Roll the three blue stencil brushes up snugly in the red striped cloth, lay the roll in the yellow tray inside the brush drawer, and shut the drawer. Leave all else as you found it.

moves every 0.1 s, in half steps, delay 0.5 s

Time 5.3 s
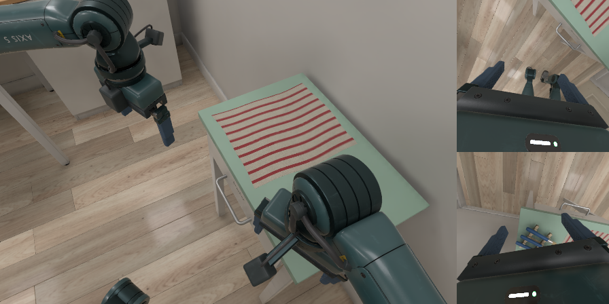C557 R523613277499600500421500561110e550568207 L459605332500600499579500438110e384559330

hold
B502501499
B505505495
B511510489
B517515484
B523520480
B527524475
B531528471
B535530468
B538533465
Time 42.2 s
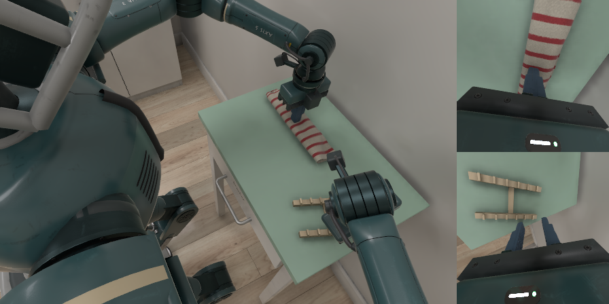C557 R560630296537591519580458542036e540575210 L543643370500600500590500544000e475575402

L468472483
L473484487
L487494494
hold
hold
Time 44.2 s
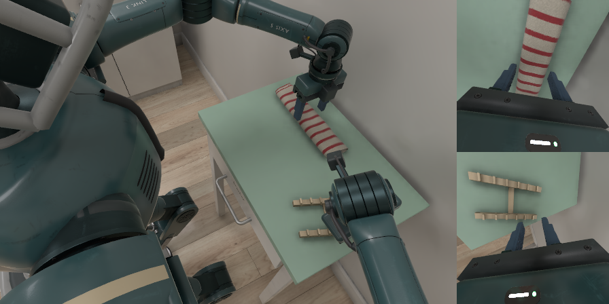C557 R560630296537591519580458542036e540575210 L551640372500600500590500543074e480575396

hold
hold
hold
L500500500500500500460
L500500500500500500460
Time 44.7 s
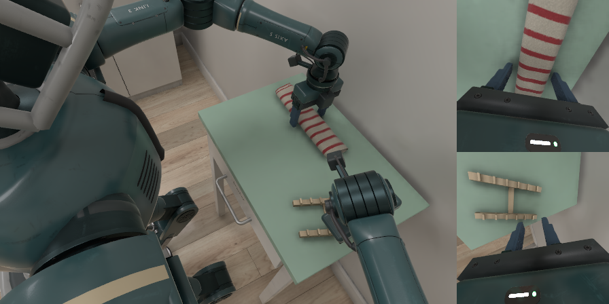C557 R560630296537591519580458542036e540575210 L550646372500600500590500544080e480578396

L500500500500500500460
L500500500500500500460
L500500500500500500460
L500500500500500500490
L500500500500500500490
L500500500500500500490
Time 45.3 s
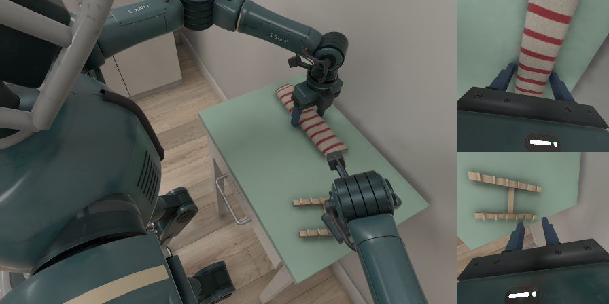C557 R560630296537591519580458542036e540575210 L550646372500600500590500544063e480578396

L500500500500500500490
L502500501500500500490
L502500501500500500490
L500500500500500500490
L498502499500500500479
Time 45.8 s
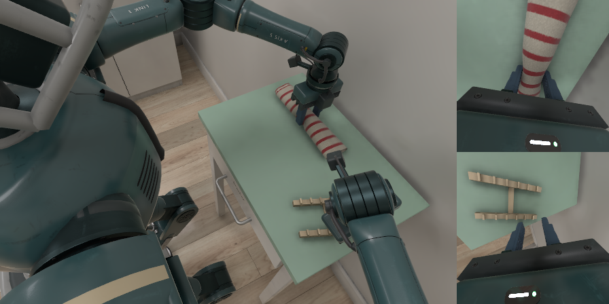C557 R560630296537591519580458542036e540575210 L550646372500600500590500544039e480578396

hold
hold
hold
hold
hold
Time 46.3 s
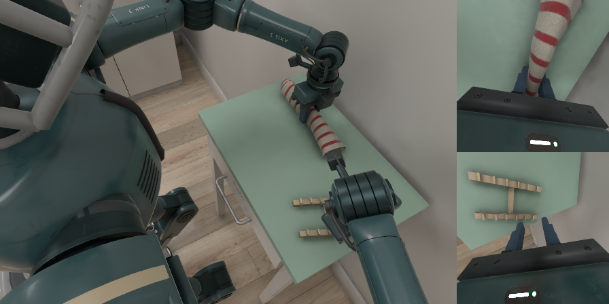C557 R561630296537591519580458542036e540575210 L551646372500600500590500544021e480578396

hold
L495476497
L489450495
L481432497500506500500
L473434501500514500500
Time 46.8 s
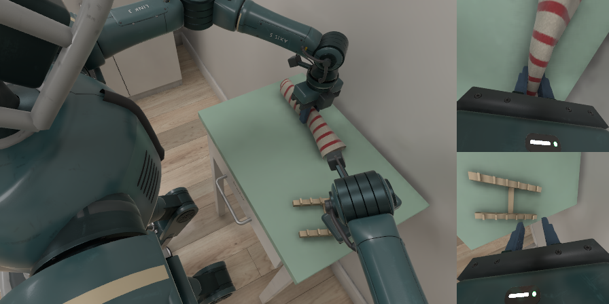C557 R560630296537591519580458542036e540575210 L551646372500600500590500544018e480578396

L456446516500534500500
L437462533500554500500
L429478542499566502500
L428490544501568503500
L430494545502568501500
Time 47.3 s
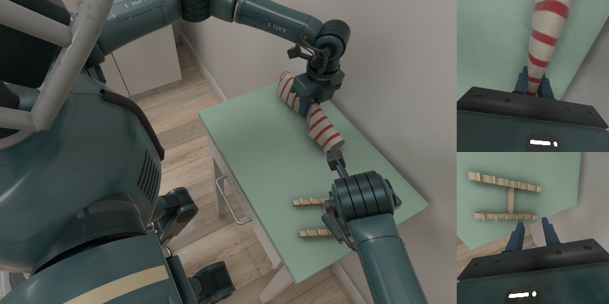C557 R561630296537591519580458542036e540575210 L548636371500600500591500541018e477572400

L430494545502570501500e430494545
L430494545501570503500e431496539
L430494545501570503500e429498535
L430494545500568500500
L431494543502568501500
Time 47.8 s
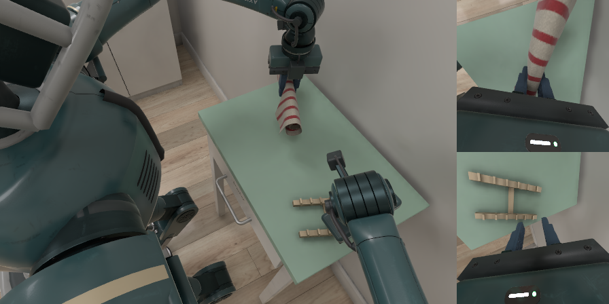C557 R561630296537591519580458542036e540575210 L530628381500600500599500489018e460569414

L436494539502562501500
L446494534501552503500
L468498520501532503500
L488500507
L500500500
